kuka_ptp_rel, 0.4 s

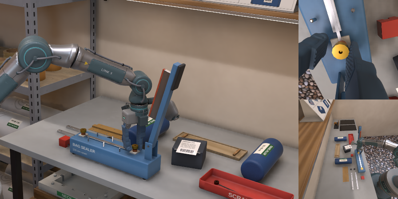R joints 56 38 75 0 66 78, 386 -540 95, 0 -1 -100, 72 -70 1, 32. Torso joints 19. Base. Camera -1101 -1032 854, 90 28 -34, 31 -95 4

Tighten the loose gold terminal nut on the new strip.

PTP_REL {A1 -0.66, A2 -0.42, A3 0.64, A4 0.58, A5 0.08, A6 -47.27}
